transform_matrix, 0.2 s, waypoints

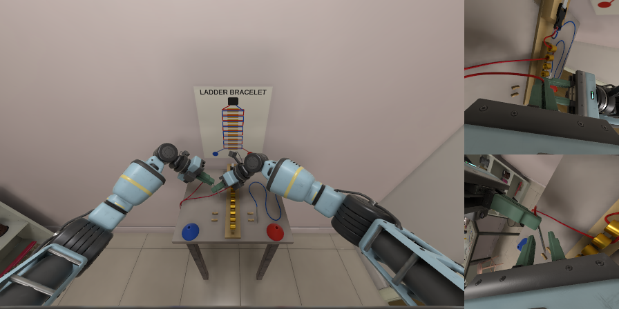R 535 62 104, 1 71 -70, 70 -50 -50, 26. L 558 90 120, 0 -71 -71, 0 -71 71, 3. Base. Head 0 40. Camera 137 0 621, 77 0 -64, 0 -100 0
right matrix: 0.713 0.701 0.006 0.535 0.490 -0.504 0.711 0.062 0.502 -0.504 -0.703 0.104; gripper: 0.026
left matrix: 1.000 -0.002 -0.001 0.558 -0.003 -0.707 -0.708 0.090 0.001 0.708 -0.707 0.120; gripper: 0.003
base: 0.000 0.000 0.000
head: 0.000 0.699

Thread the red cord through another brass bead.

right matrix: 0.713 0.701 0.007 0.535 0.490 -0.504 0.711 0.060 0.502 -0.504 -0.703 0.106
left matrix: 1.000 0.004 -0.001 0.558 0.002 -0.707 -0.708 0.090 -0.004 0.708 -0.707 0.120; gripper: 0.000
